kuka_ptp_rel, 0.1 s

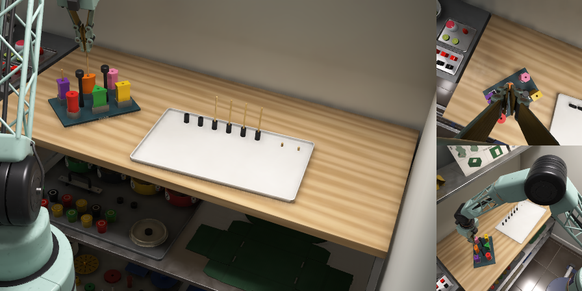R joints -24 38 91 -3 39 11, 851 352 1068, 19 5 -98, 26 -96 0, 4. Torso joints 151. Base. Camera -692 -732 1987, 76 29 -57, 40 -91 7

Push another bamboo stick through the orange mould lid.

PTP_REL {A1 0.00, A2 0.63, A3 0.40, A4 -0.06, A5 -1.02, A6 0.08}
GRIP(0.0)
